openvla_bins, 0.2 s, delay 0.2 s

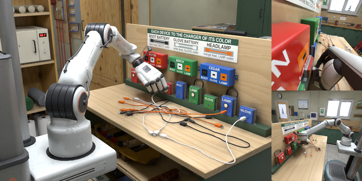R 146 11 1707, 42 78 46, 46 25 -85, 0, tips 24 50 154, 26 80 157, 9 65 89, -14 61 79, -31 59 72. Base. Camera 570, -2 -95 -30

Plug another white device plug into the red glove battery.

130 128 129 128 128 128 0 128 128 128 128 127 128 128 128 128 128 128 128 128 128 128 128 128 128
